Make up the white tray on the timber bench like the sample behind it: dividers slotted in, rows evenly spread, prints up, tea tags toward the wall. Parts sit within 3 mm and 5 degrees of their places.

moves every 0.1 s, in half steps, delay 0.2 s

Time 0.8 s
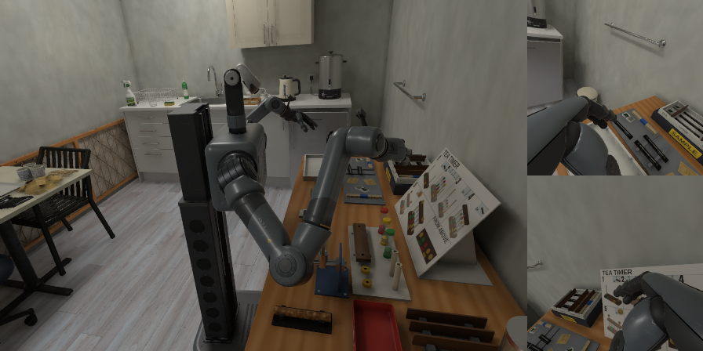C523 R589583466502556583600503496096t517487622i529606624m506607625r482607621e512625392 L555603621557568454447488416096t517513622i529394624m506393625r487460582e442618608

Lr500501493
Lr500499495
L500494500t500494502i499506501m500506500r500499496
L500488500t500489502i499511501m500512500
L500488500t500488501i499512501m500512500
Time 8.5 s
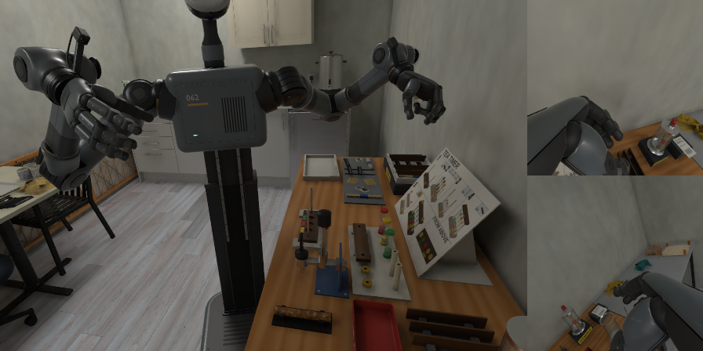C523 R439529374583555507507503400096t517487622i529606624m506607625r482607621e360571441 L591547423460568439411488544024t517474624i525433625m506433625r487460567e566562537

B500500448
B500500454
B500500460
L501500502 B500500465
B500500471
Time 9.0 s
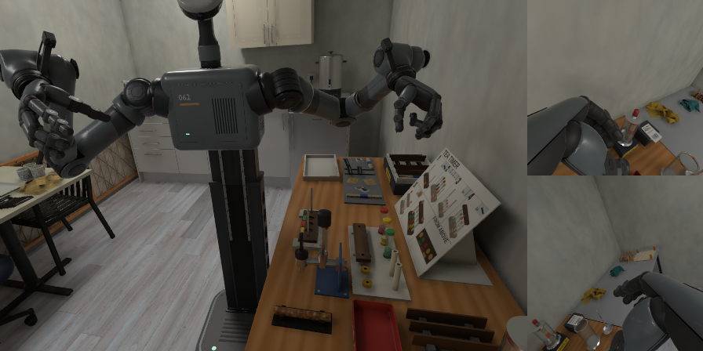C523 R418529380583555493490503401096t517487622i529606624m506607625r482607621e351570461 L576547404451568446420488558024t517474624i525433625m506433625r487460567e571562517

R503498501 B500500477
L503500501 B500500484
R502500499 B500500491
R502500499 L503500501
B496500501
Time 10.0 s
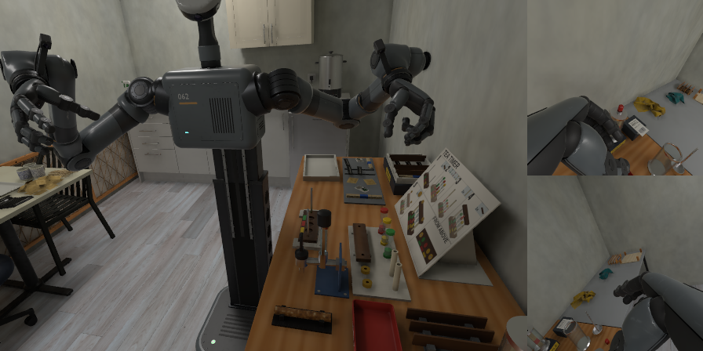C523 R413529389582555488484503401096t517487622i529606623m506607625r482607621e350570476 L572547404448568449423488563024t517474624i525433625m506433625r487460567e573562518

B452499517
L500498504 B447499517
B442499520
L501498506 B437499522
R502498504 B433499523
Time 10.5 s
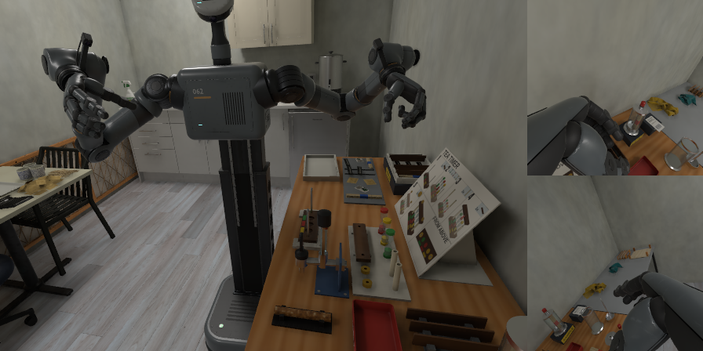C523 R426529412583556494491503400096t517487622i529606623m506607625r482607621e357570494 L584547438451568446419488558024t517474624i525433625m506433625r487460567e577562552

B431498525
B429498526
B428498525
B428498523
B429498524
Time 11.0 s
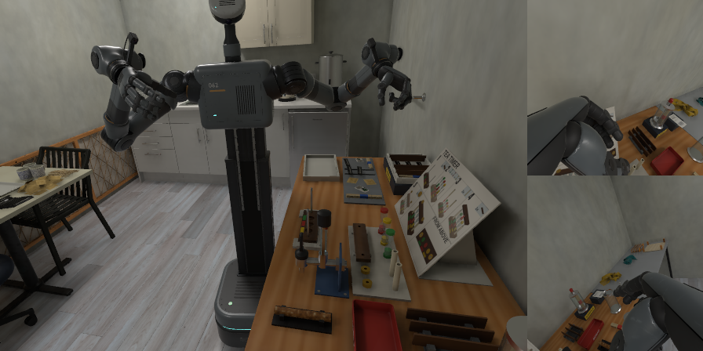C523 R442529446583556502500503400096t517487622i529606623m506607625r482607621e366570521 L597547486456568441414488550024t517474624i525433625m506433625r487460567e579563599

B430498524
B432499523
B435499522
B439499521
L498500496 B444499521
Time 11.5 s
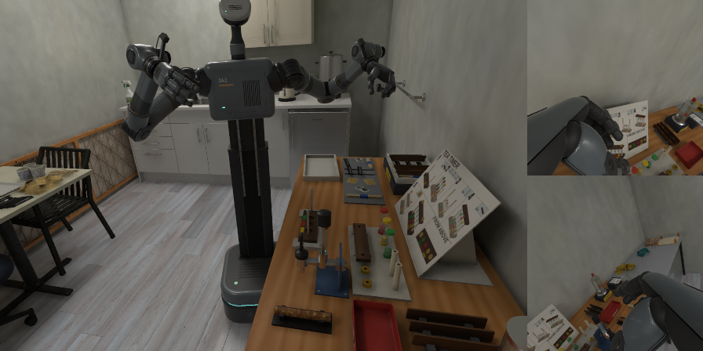C523 R454529481583556509509503400096t517487622i529606623m506607625r482607621e372570548 L604547535462568438410488542024t517474624i525433625m506433625r487460567e577563645

R498502496 B450499518
L499500494 B456499515
R498502494 B462499513
B469499510
B476500507
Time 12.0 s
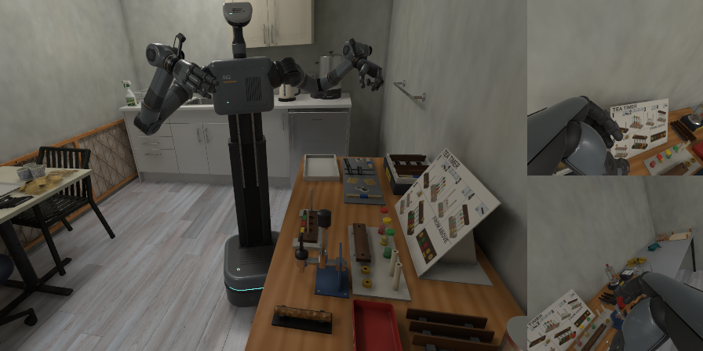C523 R461529507582556514516503401096t517487622i529606623m506607625r482607621e374570568 L607547570466568435408488536024t517474624i525433625m506433625r487460567e573563678

B484500504
B492500503
L499502494
hold
hold
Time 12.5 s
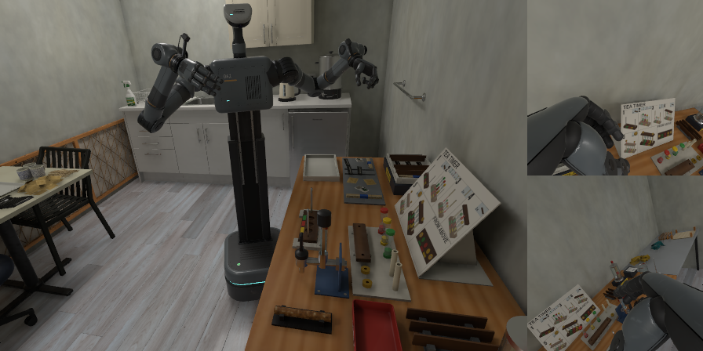C523 R462529514582556515517503401096t517487622i529606623m506607625r482607621e375570574 L607547579467568435407488535024t517474624i525433625m506433625r487460567e572563687

hold
hold
hold
hold
hold
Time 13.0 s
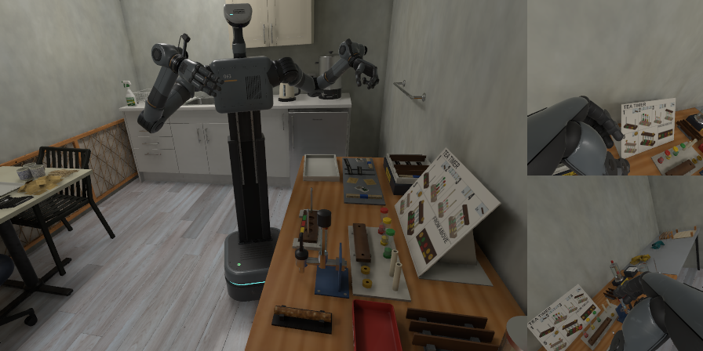C523 R462529514582556516517503402096t517487622i529606623m506607625r482607621e375570574 L608547579467568435407488535024t517474624i525433625m506433625r487460567e572563687

hold
L497502499501502502500
L491504495501504506500
L486508487500506511500
L478514479502510514500
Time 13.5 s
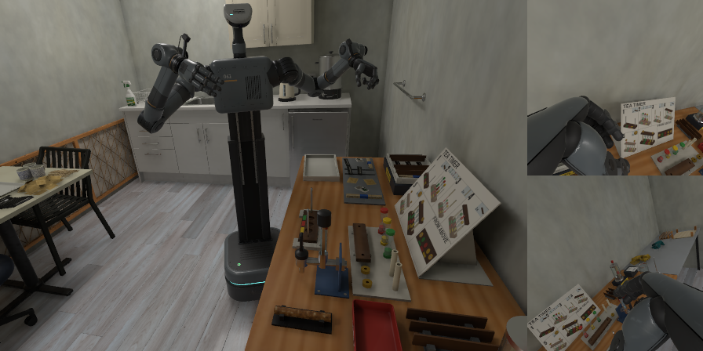C523 R462529513582556516517503402096t517487622i529606623m506607625r482607621e375570574 L607548579465568435408486536024t517474624i525433625m506433625r487460567e572562687

L469520474504514520500
L461524469507518525500
L453524466509520531500
L446526466510524535500
L440528467512526538500
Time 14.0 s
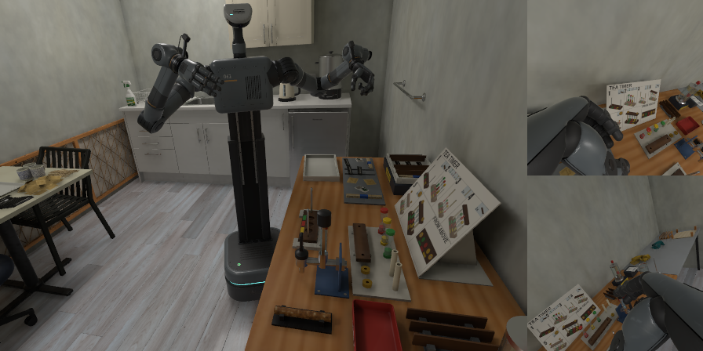C523 R462529513582556516517503402096t517487622i529606623m506607625r482607621e375570574 L597553572443561445418466547024t517474624i525433625m506433625r487460567e578561682

L436530468515526541500e533488466
L434528472519528544500e536480463
L433526476524530546500e538476462
L436524482529528548500e539478453
L438524487534526549500e536476452
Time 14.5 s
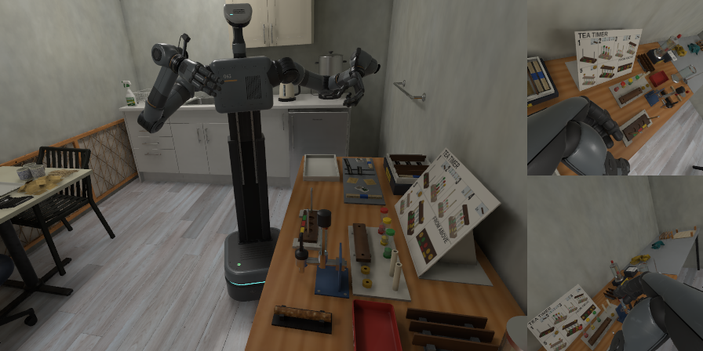C523 R462529513582556516517503402096t517487622i529606623m506607625r482607621e375570574 L577560565410536476457428554024t517474624i525433625m506433625r487460567e587557673

L446520490536526550500e535470450
L456516495540524548500e534464448
L468514496546520546500e532462447
L481512497549516542500e527460447
L494510496552510541500e524454449
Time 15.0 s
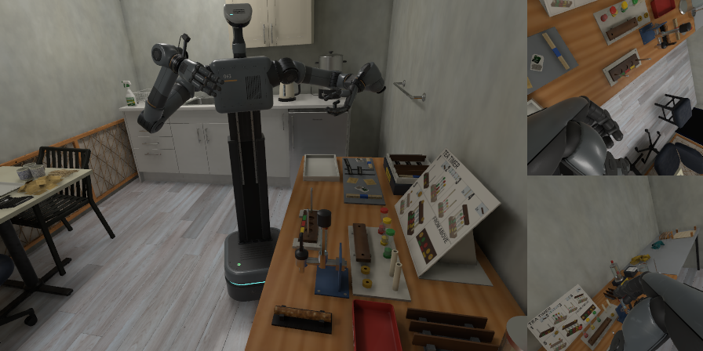C523 R462529513582556516517503402096t517487622i529606623m506607625r482607621e375570574 L564563564400496502505403524024t517474624i525433625m506433625r487460567e596549659

L502514495557502537500e521442452
L507522495565496529500e515440454
L510532498574490521500e513440460
L519542503579482512500e506438463
L530548509581478507500e501436467
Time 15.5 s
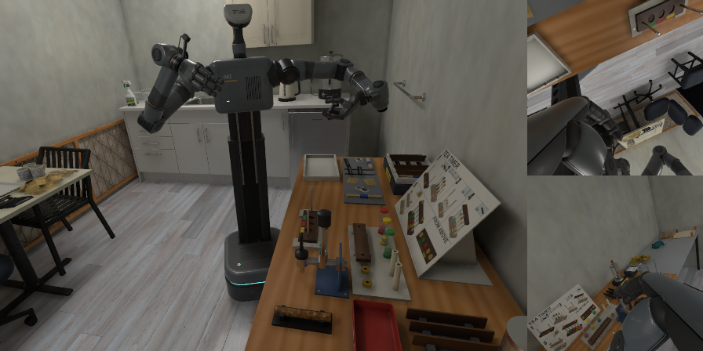C523 R462529513582556516517503402096t517487622i529606623m506607625r482607621e375570574 L565567562405471491531409473024t517474624i525433625m506433625r487460567e601534646

L546546515581472502500e497434467
L561540520580468499500e493434468
L574532525577462497500e488432472
L586522533571458494500e483432477
L594514542568456491500e481434480
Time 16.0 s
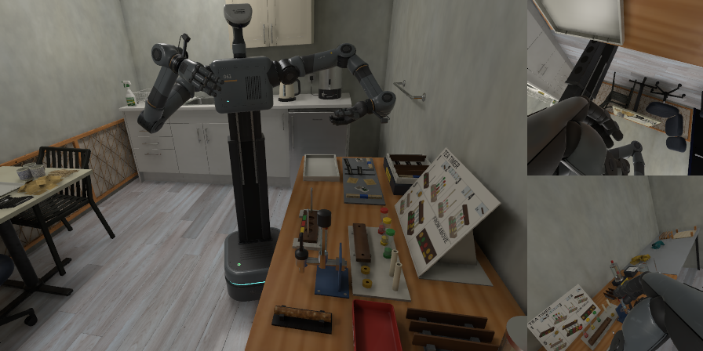C523 R462529513582556516517503402096t517487622i529606623m506607625r482607621e375570574 L580579565415492449548449429024t517474624i525433625m506433625r487460567e600517637

L601508553567452489500e478440485
L601514572569452488500e479452492
L593522591570452490500e484464498
L581530609570452492500e488474503
L572528622570454492500e489478505
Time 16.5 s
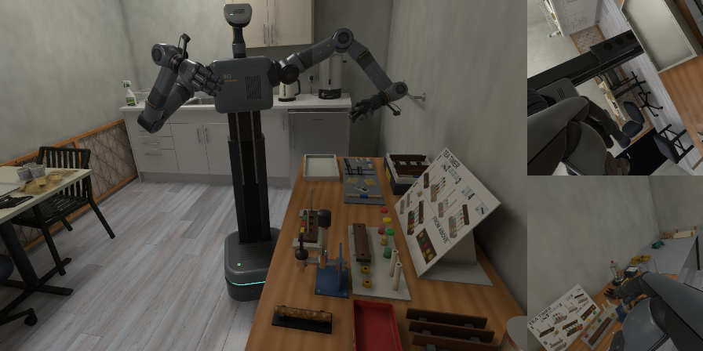C523 R462529513582555516517503402096t517487622i529606623m506607625r482607621e375570574 L607585581445541427576488436024t517474624i525433625m506433625r487460567e595502634

L565518627569454492500e490480507
L555508624565454494500e490482507
L547498621559456495500e488482507
L541490617554458494500e490484507
L536482611550458494500e489482505
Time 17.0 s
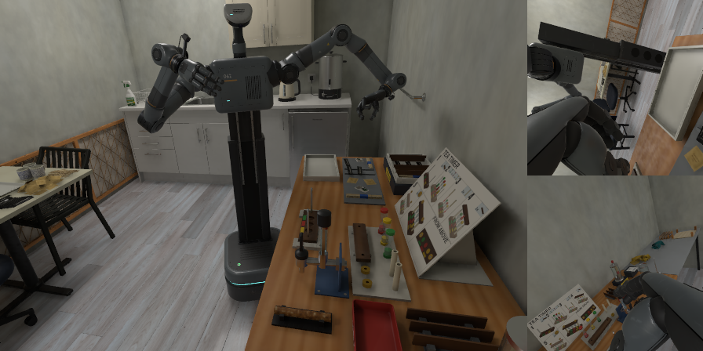C523 R462529513582555516517503402096t517487622i529606623m506607625r482607621e375570574 L627590618480586453597511480024t517474624i525433625m506433625r487460567e592497636

L527480604545460494500e489484505
L520476594539464494500e490486507
L516476582534468494500e492488506
L512474573531472496500e493488503
L507476562524474496500e493490503
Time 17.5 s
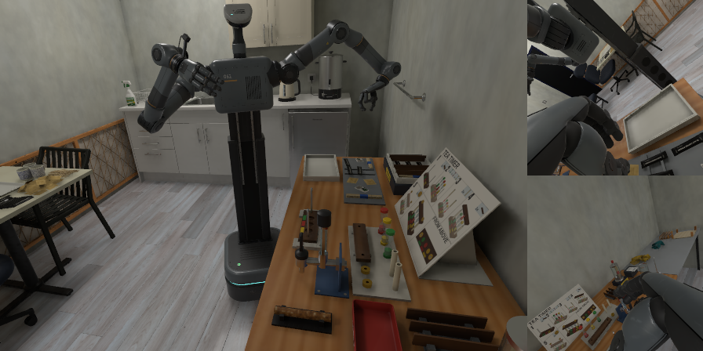C523 R462529513582556516517503402096t517487622i529606623m506607625r482607621e375570574 L633585643495598482599507515024t517474624i525433625m506433625r487460567e589493637

L505480552521478498500e495492504
L504484540516484497500e497494503
L503488527510488498500
L501492517506492499500
hold
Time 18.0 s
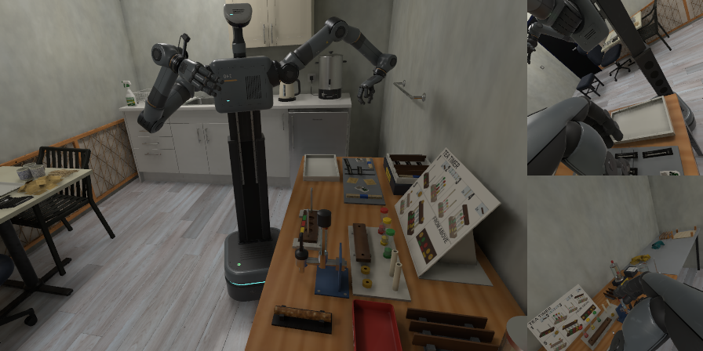C523 R462529513582556516517503402096t517487622i529606623m506607625r482607621e375570574 L635580656500600498594501534024t517474624i525433625m506433625r487460567e588491638

hold
L502530488501508497500
L504562479502514495500
L504588470501520493500
L506604463501522491500
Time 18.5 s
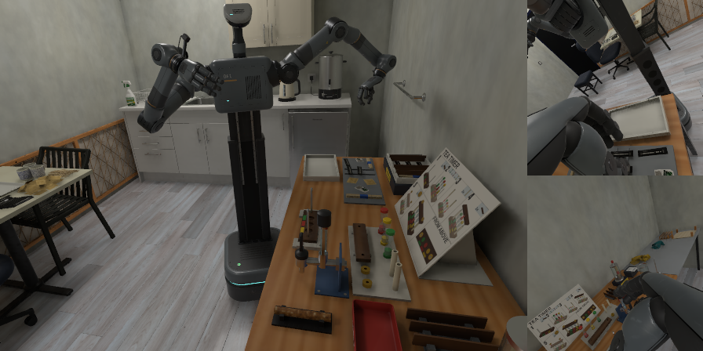C523 R462529513582555516517503402096t517487622i529606623m506607625r482607621e375570574 L636588654502600501596498529024t517474624i525433625m506433625r487460567e589492638

L507610460501524493500
L507610460502524495500
L508612462501524497500
L508612462500524500500
L508612462501524502500
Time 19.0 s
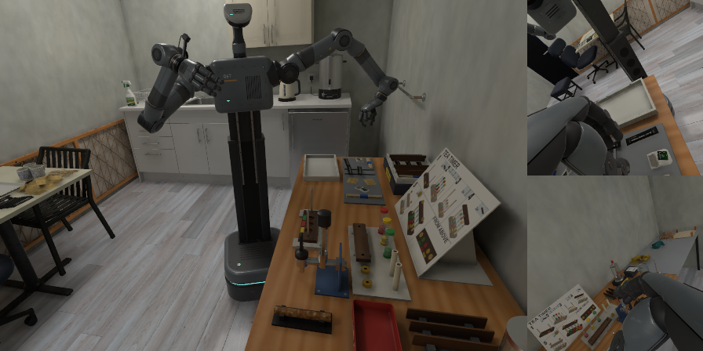C523 R462529513582556516517503402096t517487622i529606623m506607625r482607621e375570574 L637615645506600501599494509024t517474624i525433625m506433625r487460567e596506640

L508612462501522502500
L507610465500522504500
L506602467501520506500
L504582474501516506500
L504556483501512502500
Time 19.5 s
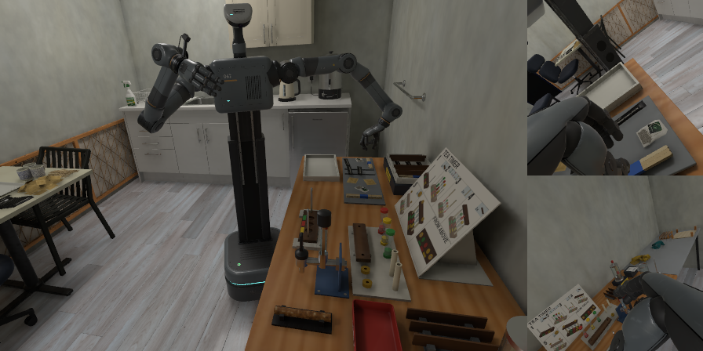C523 R463529513582556516517503402096t517487622i529606623m506607625r482607621e375570574 L639647635501600500599499486024t517474624i525433625m506433625r487460567e602536641

L502528490500506500500
hold
hold
hold
hold
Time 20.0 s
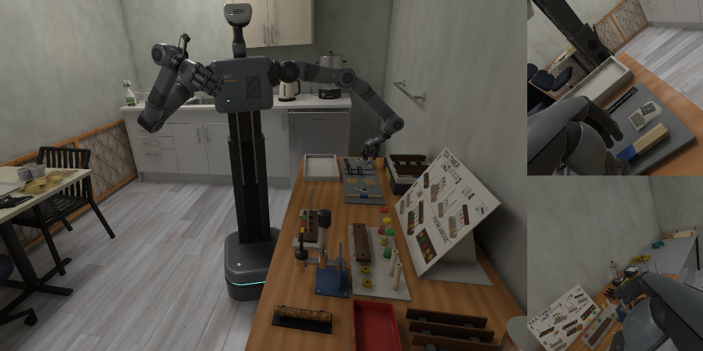C523 R462529513582556516517503402096t517487622i529606623m506607625r482607621e375570574 L640652633500600500598500482024t517474624i525433625m506433625r487460567e601547639

hold
L501516502500502500500
L501530502
L501530502
L503520501
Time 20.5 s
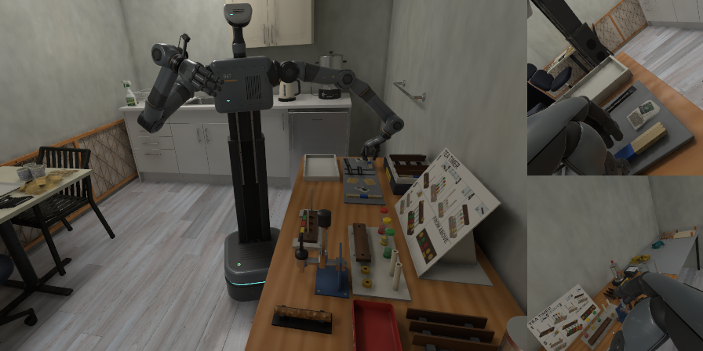C523 R462529513582556516517503402096t517487622i529606623m506607625r482607621e375570574 L640655633500600500598500481024t517474624i525433625m506433625r487460567e600551639

L500510500
hold
hold
hold
L500502500
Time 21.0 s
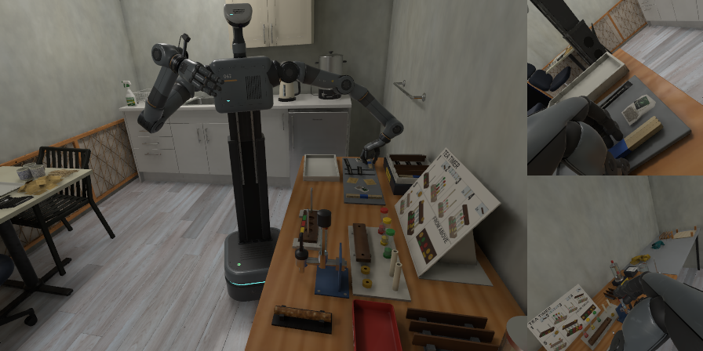C523 R462529513582556516517503402096t517487622i529606623m506607625r482607621e375570574 L640658633500600500598500481024t517474624i525433625m506433625r487460567e599555638

L501504502
L500504500
hold
hold
hold
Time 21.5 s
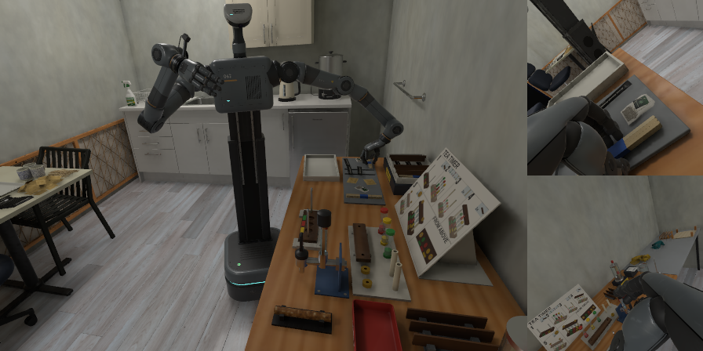C523 R462529513582556516517503402096t517487622i529606623m506607625r482607621e375570574 L640659633500600500598500481024t517474624i525433625m506433625r487460567e599556638

L500502500
L500504500
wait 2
L500504500
L500506500
Li500499500
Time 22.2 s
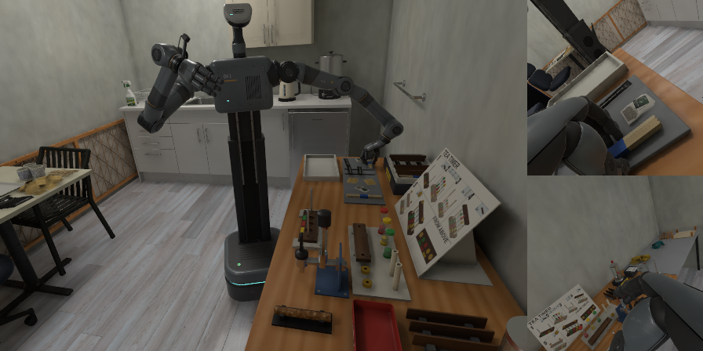C523 R462529513582555516517503402096t517487622i529606623m506607625r482607621e375570574 L640659633500600500598500481024t517474624i525433625m506433625r487460567e599556638

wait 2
L502502499t500499500i500504500m500505500
L500500500
L497498499i500505500m500505500
L494498496i500505500m500505500
Lt500498500i500501500m500501500
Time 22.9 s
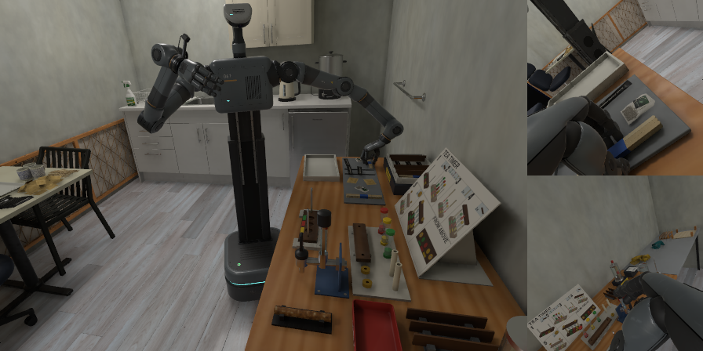C523 R462529513582556516517503402096t517487622i529606623m506607625r482607621e375570574 L640659633500600500598500481021t517474624i525436625m506437625r487460567e599555638

L497500499t501493499i500502499m500502499r500500499
Lt500497500i500502500m500501500r500499500
L498496501t500495500
L498482501500502500500t500497499i500501500m500501499
L493466499500504500500t501493498i500502499m500503498r500500498
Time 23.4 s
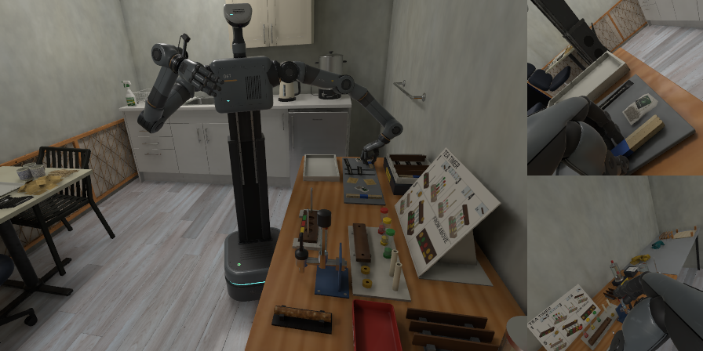C523 R462529513582556516517503402096t517487622i529606623m506607625r482607621e375570574 L639659633500600500598500481014t517470624i525439625m506440625r487459566e600554638

L475460491501514493500t501490497i500504498m500505498r500500497
L455462482502526484500
L440466476501534478500i500505498m500505498r500500497
L427472472503540471500r500500497
L415476469504546468500
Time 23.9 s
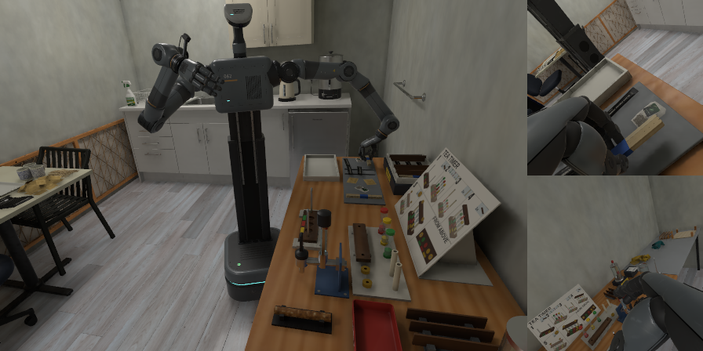C523 R463529513582556516517503402096t517487622i529606623m506607625r482607621e375570574 L633651630509600500594492468012t517469623i525439624m506440624r487459564e602530639

L404478465505552472500r500500497
L398482461507556480500
L398488459509558492500
L398494459513560501500t501490497i500504499r500499497
L400500460515562504500
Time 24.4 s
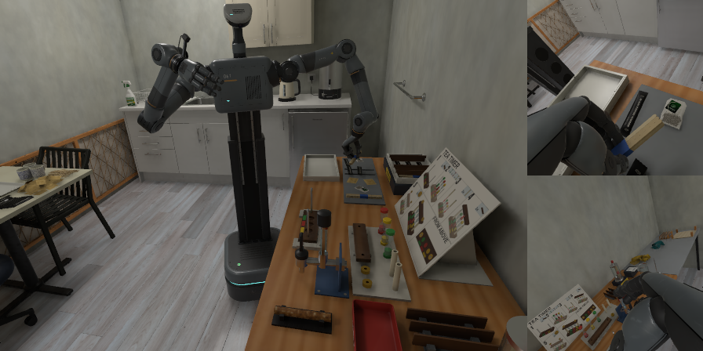C523 R462529513582556516517503402096t517487622i529606623m506607625r482607621e375570574 L610644621532595493565473429012t517469623i525440624m506441624r487459559e600515638

L402506459515560509500
L409514461516556517500
L416520462517554523500
L422526464518552527500
L427528466517546525500
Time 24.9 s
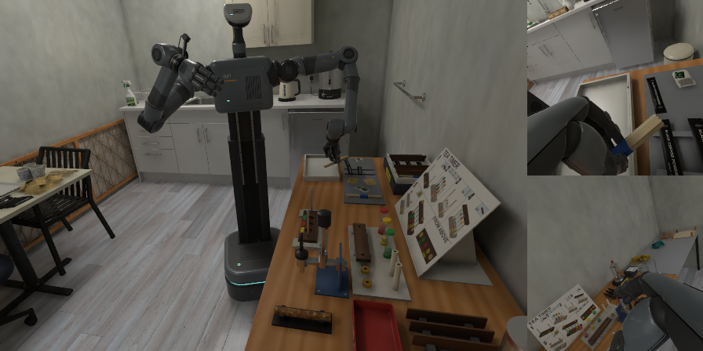C523 R462529513582556516517503402096t517487622i529606623m506607625r482607621e375570574 L581646609515599492515490402012t517468623i525439624m506440624r487458557e602530632

L440528471513538516500
L455522480508528508500
L477512492
L493504499501502502500
L501500502
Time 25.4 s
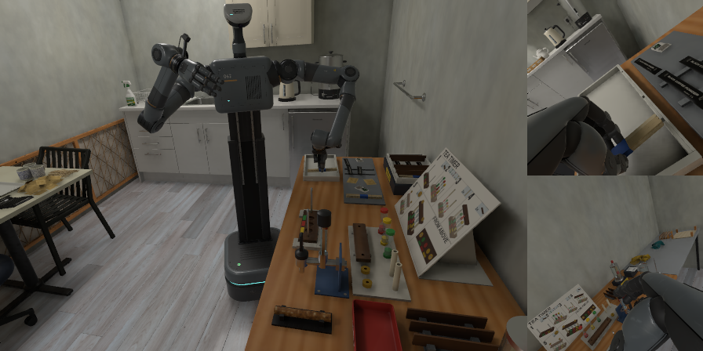C523 R462529513582556516517503402096t517487622i529606623m506607625r482607621e375570574 L567653603501600500485500401012t517468623i525439624m506440624r487458557e601546624

hold
L501504502500502500500
L502518504498506501500
L502530506498508501500
L502526506500506500500
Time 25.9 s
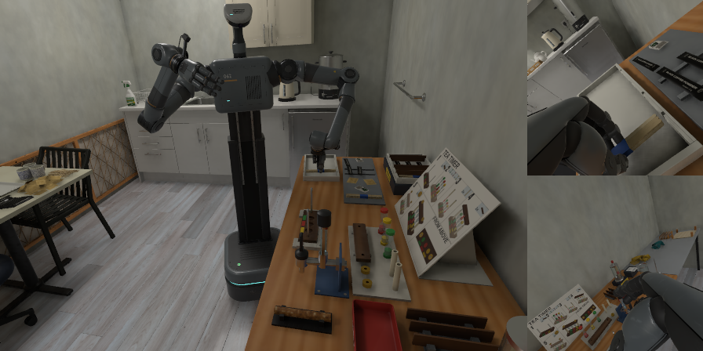C523 R462529513582556516517503402096t517487622i529606623m506607625r482607621e375570574 L567653603500600500484500401012t517468623i525439624m506440624r487458557e601547624

L502516504
Lt500491498i500505499r500499500
L500502500
hold
hold
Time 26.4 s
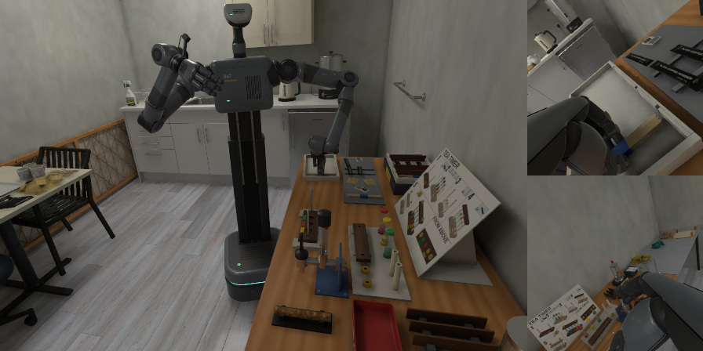C523 R462529513582556516517503402096t517487622i529606623m506607625r482607621e375570574 L567658604500600500480500402012t517469623i525440624m506441624r486457557e600550624

Lt500494498i500503499m500503499
L500500500t500499500i500501500m500501500
Lt500501500i500499500m500499500
Lt500501500i500498500m500498500
Lt500502500i500497500m500498500
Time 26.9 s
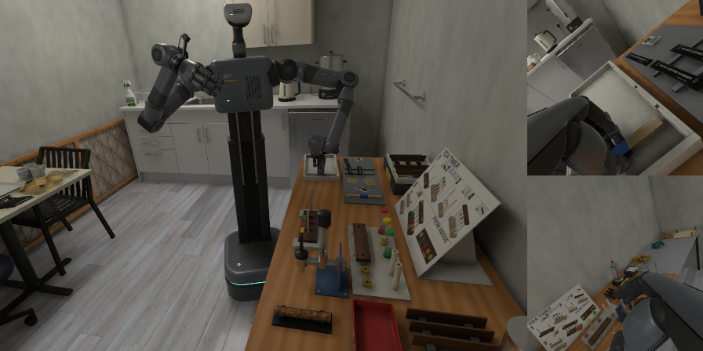C523 R462529513582556516517503402096t517487622i529606623m506607625r482607621e375570574 L567658604500600500480500402014t516470624i525439625m506440624r486457557e600550624

Lt500502500i500497500m500497500
Lt500502500i500497500m500497500
Lm500497500r500502504
Li500498500m500498500r500503506
Lr500502507
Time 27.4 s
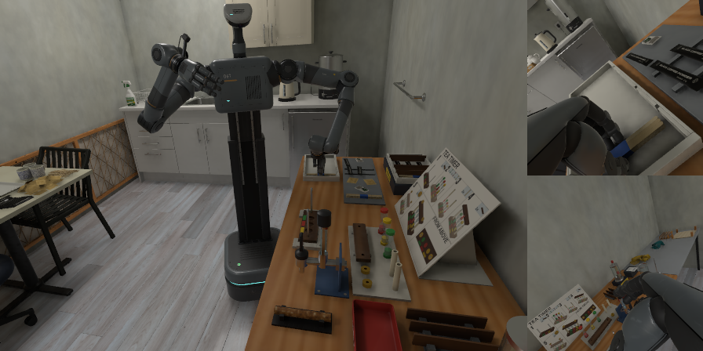C523 R462529513582556516517503402096t517487622i529606623m506607625r482607621e375570574 L567658604500600500480500402021t516473624i525435625m506436624r487458558e600550624

Lm500499500r500501506
Lr500500504
hold
hold
L500500500496500502500
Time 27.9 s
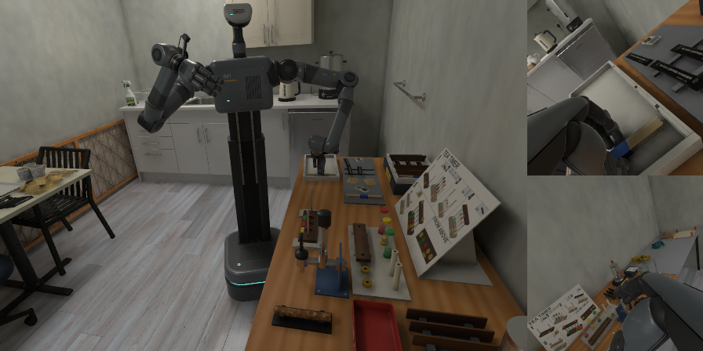C523 R462529513582556516517503402096t517487622i529606623m506607625r482607621e375570574 L567658604500600500480500402022t516473624i525434625m506434624r487460566e600550624

L503498501482496503500
L504496505467492505500
L505494507461494506500
L502494504461498506500
L500494500462500508500
